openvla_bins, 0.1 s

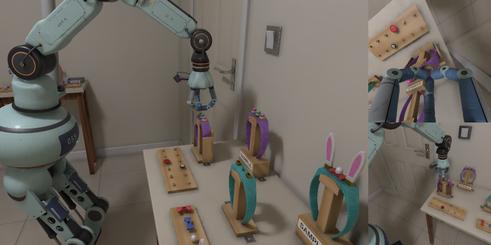R 62 -47 1004, 2 92 39, 73 -28 62, 7, tips 0 -11 133, 10 6 132, -9 6 133. Base. Camera 526, -1 -92 -39

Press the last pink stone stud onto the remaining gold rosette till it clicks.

128 129 128 128 128 128 0 128 129 127 128 128 128 128 128 128 128 128 128
